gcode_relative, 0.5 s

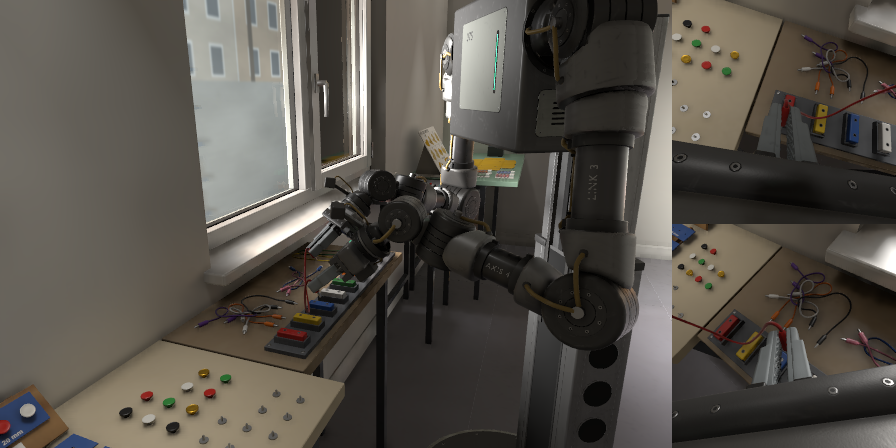R 459 -95 893, 73 23 -64, 34 -94 5, 8. L 458 97 892, 72 -27 -64, -36 -93 -2, 8. Base. Camera 470 904 1235, -6 -96 -27, -100 7 -2

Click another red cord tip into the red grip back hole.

T1 G91 G1 X0.0 Y0.0 Z0.0 A0.0 B0.0 C0.0 S0.2
T2 G91 G1 X-0.1 Y1.3 Z-0.2 A0.0 B0.0 C0.0 S0.0
M100 (base) 0.0 0.0 15.9
